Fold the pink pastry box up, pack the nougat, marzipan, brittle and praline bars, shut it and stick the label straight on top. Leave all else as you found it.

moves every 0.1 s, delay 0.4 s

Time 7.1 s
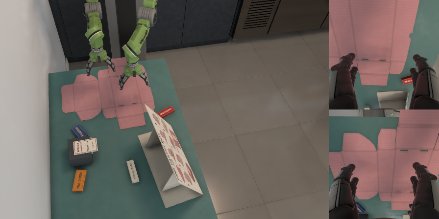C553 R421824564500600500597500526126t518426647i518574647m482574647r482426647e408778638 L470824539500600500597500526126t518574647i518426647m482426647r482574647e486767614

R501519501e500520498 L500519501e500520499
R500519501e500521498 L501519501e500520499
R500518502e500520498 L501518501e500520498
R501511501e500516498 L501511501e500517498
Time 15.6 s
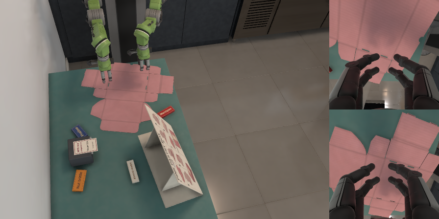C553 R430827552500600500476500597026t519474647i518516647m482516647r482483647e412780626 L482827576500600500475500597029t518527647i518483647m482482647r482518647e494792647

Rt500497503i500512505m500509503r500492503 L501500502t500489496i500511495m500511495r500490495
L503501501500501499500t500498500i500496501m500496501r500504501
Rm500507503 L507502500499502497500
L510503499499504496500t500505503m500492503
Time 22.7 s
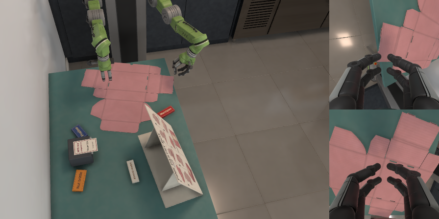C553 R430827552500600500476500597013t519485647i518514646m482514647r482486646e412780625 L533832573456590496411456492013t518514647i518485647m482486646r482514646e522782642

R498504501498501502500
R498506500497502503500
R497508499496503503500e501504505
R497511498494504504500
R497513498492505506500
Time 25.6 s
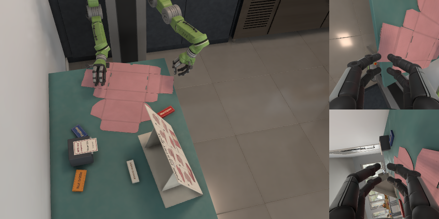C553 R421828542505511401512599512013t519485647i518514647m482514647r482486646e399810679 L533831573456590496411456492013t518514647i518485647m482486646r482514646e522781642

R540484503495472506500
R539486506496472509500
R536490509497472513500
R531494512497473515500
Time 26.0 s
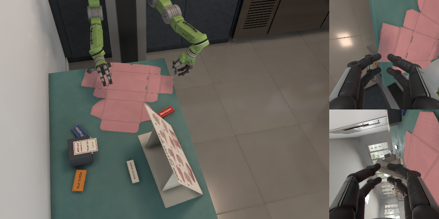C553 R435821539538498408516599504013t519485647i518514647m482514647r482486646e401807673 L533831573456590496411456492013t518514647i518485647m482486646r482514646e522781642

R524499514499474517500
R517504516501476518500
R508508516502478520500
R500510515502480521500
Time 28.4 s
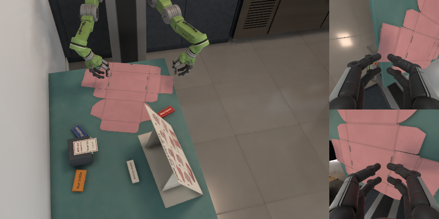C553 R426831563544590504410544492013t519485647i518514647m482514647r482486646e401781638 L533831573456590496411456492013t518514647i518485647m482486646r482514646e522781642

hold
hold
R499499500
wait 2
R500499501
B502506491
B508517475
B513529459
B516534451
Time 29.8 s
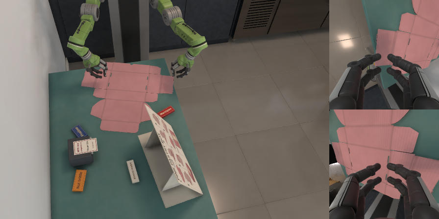C553 R422831563544590501410544498013t519485647i518514647m482514647r482486646e404781638 L530831565457590499410457498013t518514647i518485647m482486646r482514646e525781634

hold
hold
hold
hold
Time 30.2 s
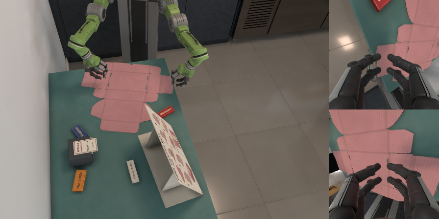C553 R423832561543590497410543507013t519485647i518514647m482514647r482486646e409781640 L530832553456590504411455507013t518514647i518485647m482486646r482514646e529781624

hold
hold
hold
hold
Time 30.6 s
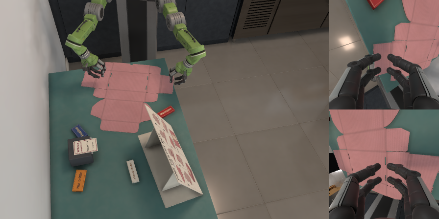C553 R420831563544590496411544507013t519485647i518514647m482514647r482486646e409781640 L528831555456590503410456507013t518514647i518485647m482486646r482514646e529781624

R478504502500500501500 L498512501500500499500
R457508503500500502500e487505495 L499525501500500498500e499506499
R449509503500500502500 L498529501500500498500
R449511503500500502500 L497526501499500498500
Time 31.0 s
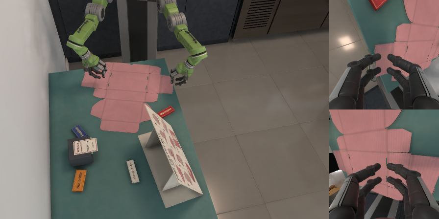C553 R421831562544590497410544507013t519485647i518514647m482514647r482486646e409781640 L529831554456590503410456507013t518514647i518485647m482486646r482514646e529781624

R453518504 L497521502
R460525504 L499515502
R472527502 L499512501500500501500
R485526501499500500500 L499510501
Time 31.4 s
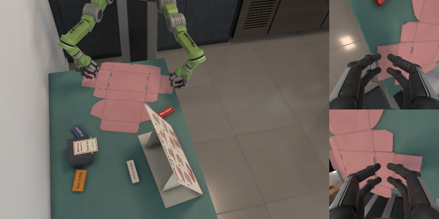C553 R407834563542591497410542507013t519485647i518514647m482514647r482486646e404782639 L528840554458591504410458507013t518514647i518485647m482486646r482514646e528784625

R495522501499500499500 L500508501499500501500
R500516501499500499500 L500507501499500502500
R501508501 L499505501
R501505502500501500500i500502501 Lm500498501
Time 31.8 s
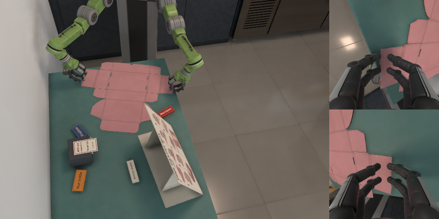C553 R389844565542591497409542507013t519485647i518514647m482514647r482486646e398785636 L527848554458591503410458507013t518514647i518485647m482486646r482514646e528787625

R502504501m500503501 L498504501501500500500i500497501
R502504501501500499500i500504502m500504502 Lm500496502
Rm500505502 Li500496502
Ri500505502m500506503 Li500495502m500495502
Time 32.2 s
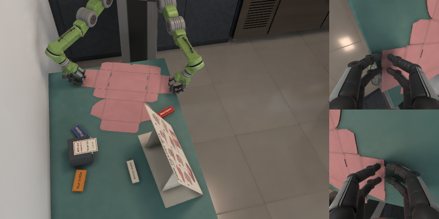C553 R388850565543590496410543506011t519485647i518512646m482512645r482486646e396787635 L527850554456590502410456507011t518514647i518488646m482488645r482514646e528788625

R502503502500500500500i500506502 Lm500494503e498512502
R504502502500500502500m500507503e501501502 L497502501500500499500i500494503e497513502
R505501502501500503500i500507502m500508503 L495501501500500497500m500493503
R506501502 L494501502i500494503
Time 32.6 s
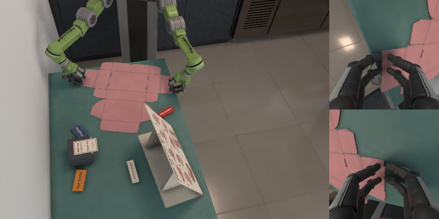C553 R388850565543590496410543507010t519485647i518511645m482511645r482486646e396787635 L527850554457590503410457507011t518514647i518488645m482488645r482514646e528788624

R506502501i500505502 L494502502i500494502m500494502
R506503501i500504502m500506502 L495503502m500495502
R506504501500500499500 L495504502501500502500
R506504501500500498500 L494504502
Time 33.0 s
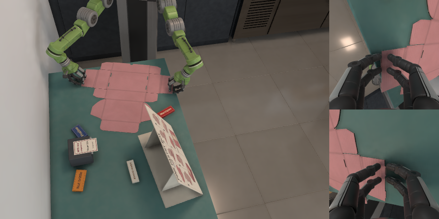C553 R388850565541591496409541507013t519485647i518514646m482513646r482486646e397787636 L527850554459591502409459507012t518514647i518487646m482487646r482514646e527791625

R506504502501500497500i500503502 L494504502501500502500i500497501
R504504502500500492500i500501501 L496504502501501508500
R502503502500500487500m500502502 L498503502501500514500m500499501
R503500502500500488500i500499500m500501501 L498500502501500512500i500499500m500501501
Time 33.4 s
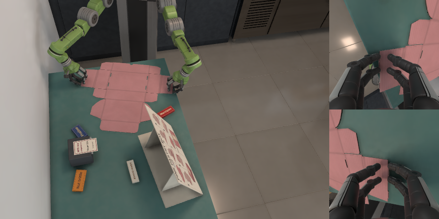C553 R390850565540591496409540507015t519485647i518516647m482515647r482486646e398787636 L525849554459591502409459507014t518514647i518484647m482484647r482514646e527791626

R505497502500500492500i500497500m500500501 L496497502500500508500i500502499
R506495502500500495500i500495499m500498500 L494494502i500503499m500504500
R507493501500500498500i500492498m500495499 L493493502500499501500i500504499m500507499
R509491501501500506500i500489497m500492498 L491491502500500494500i500506498m500511497
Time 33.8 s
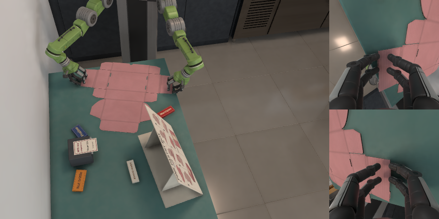C553 R390849565549587495413549506017t519485647i518519648m482518647r482486646e396786635 L525849554451587504413450507017t518514647i518482648m482481647r482514646e529790624

R512490501501500514500i500488496m500490497 L489490502499500487500m500517495
R516488501501500520500i500486496m500489497 L486489501499500480500i500501500m500521494
R519488501501500524500i500485495m500487496 L483488501499500476500m500525493
R520489500501500525500i500484495m500486496 L481488501499500475500m500529491
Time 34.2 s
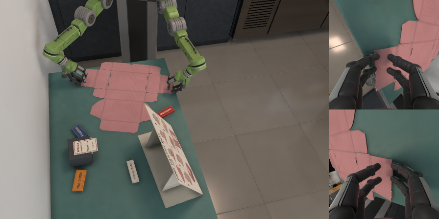C553 R391847565554584495416554506022t519485647i518523649m482523649r482486646e395785635 L524846554446584504416446507016t518514647i518483647m482472650r482514646e530789624

R521491499501500525500i500483494m500485495 L480490501499500475500m500532490
R522494499501499525500i500482494m500484495 L479493501499500475500m500534489
R523496499501499524500i500481493m500483494 L478495501498500476500m500536487
R523498499501500521500i500481493m500483494 L478498501498499479500m500538486
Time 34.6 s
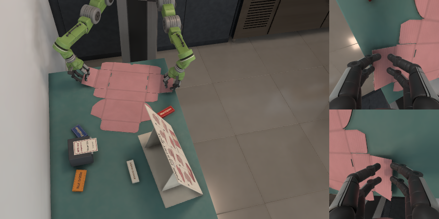C553 R395842565527596498404527508021t519485647i518522649m482522649r482486646e404784639 L521842555473596502404473508013t518514647i518485647m482469650r482514646e521788628

R523500499501500519500i500480493m500482494 L478500501499499481500m500539484
R522503499501500518500i500480493m500482494 L478503501499500482500m500539484
R520503499501500515500m500482494 L480503501499500485500m500538483
R509493500501499501500i500482493 L491494501500500499500m500536483e496503499
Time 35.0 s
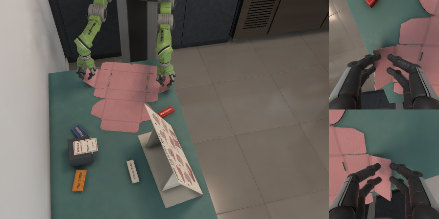C553 R400837564487599501401487508019t519485647i518520648m482520648r482486646e413783640 L515837555512599499401512508013t518514647i518485647m482472650r482514646e512789631

R497483499500499485500e490501501 L504486499501500514500e510492499
R492486491499500475500i500492497e482500495 L510485490501500525500m500498503e518482493
R494494485498500470500i500509504m500508503 L506494484501500531500m500481511e521484483
R496504480499500468500i500514506m500512505 L503505480501499532500m500476512r500496499
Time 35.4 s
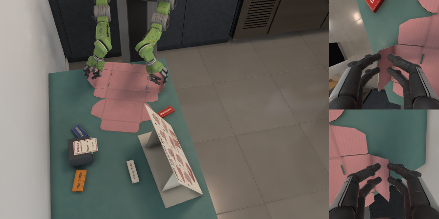C553 R407834564459591503409459508012t519485647i518514646m482514646r482486646e420783637 L508834556541591496409541507013t518514647i518485647m482488644r482514646e504788631

R498512476499500468500i500513505m500512504 L500512477502500532500m500481508
R500519472498500468500i500508503 L497519473501500532500
R502523473498500470500m500504501 L495523473501500530500
R501515483498501481500 L497516484500499519500
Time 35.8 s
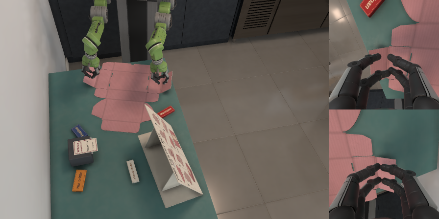C553 R406831560489599501401489507000t519485647i518501641m482502642r482486646e414782635 L509830551511599499401511508013t518514647i518485647m482504639r482517647e510784627

R500504496498501493500 L499504495499499507500
hold
hold
L500500502
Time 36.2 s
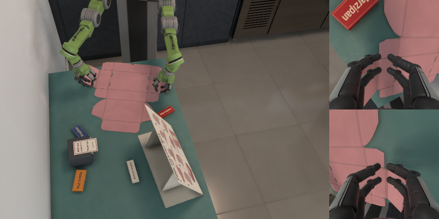C553 R407838548535594499406535507012t519485647i518514647m482513646r482486646e403780624 L506838540466594504406465508013t518514647i518485647m482486646r482515647e519782615

hold
R501501498 L500501499
R501501498 L501501499
L501501501
